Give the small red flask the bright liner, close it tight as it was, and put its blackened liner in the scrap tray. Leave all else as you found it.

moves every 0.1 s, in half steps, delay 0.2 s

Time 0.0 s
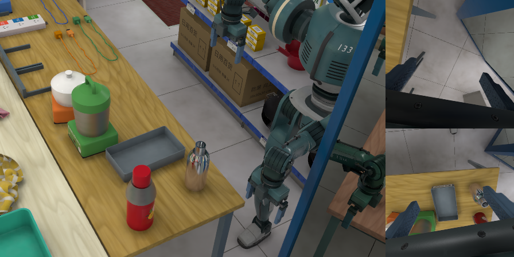C543 R550734608501600500566500424110e551672682 L582794492500600501565500424110e625766547

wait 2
R497498501498502499500
R490494503496504499500
R485490506496508501500
R480488508494510500500e508506520
R475484511492512499500e510508527
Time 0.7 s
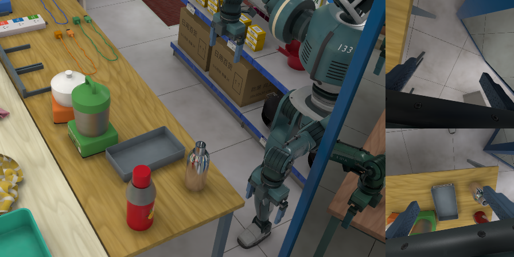C543 R550734608501600499564499424110e551673683 L582795492500600501565500424110e625766547

R472482514488514498500e510516533
R467480516486516497500e509522537
R464478519484518497500e510526539
R461478522482520496500e511532542
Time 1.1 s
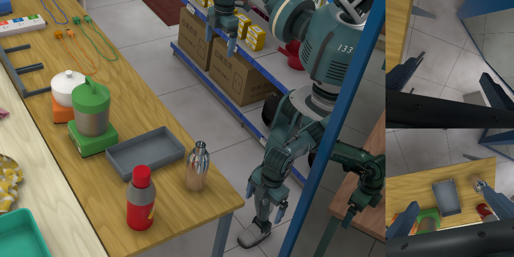C543 R544730610502600491556492418110e553675689 L582794492500600501565500424110e625766547

R460478524480522495500e510540544
R459480528479522493500e509546541
R459482528478522490500e509550541
R457486526476520490500e505558535
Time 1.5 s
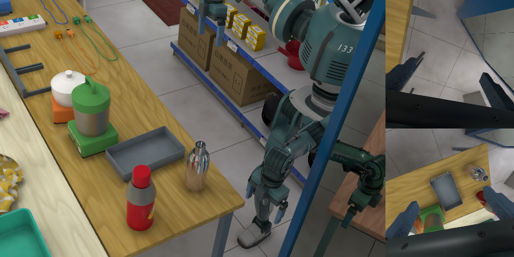C543 R535725615503597477543478412110e555683698 L582795492500600501565500424110e625766547

R458488524474518489500e502562530
R461494522473516487500e498572525
R463498515472514484500e494576517
R466504505472512482500e489576507
